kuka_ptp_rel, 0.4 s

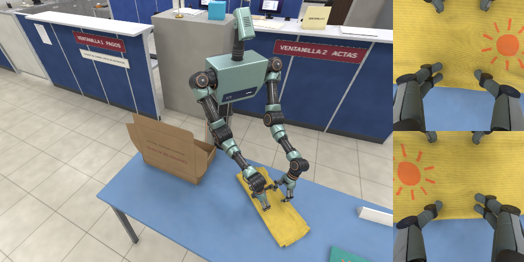R joints 33 -10 50 8 -78 4, 591 -70 37, 6 29 -95, 100 -1 6, 60, tips 0 -39 145, 12 38 147, -12 37 147. L joints 34 -12 48 7 -77 4, 591 57 36, 6 -29 -95, -100 0 -6, 59, tips 0 39 145, 12 -38 147, -12 -38 147. Torso joints 829. Base. Camera 1009 -612 1122, -70 26 -67, 37 93 -2

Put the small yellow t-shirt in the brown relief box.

R: PTP_REL {A1 0.59, A2 0.17, A3 -2.75, A4 0.25, A5 2.19, A6 -0.10}
R: GRIP(60.1)
L: PTP_REL {A1 1.07, A2 0.28, A3 -3.57, A4 0.44, A5 2.50, A6 -0.36}
L: GRIP(59.8)
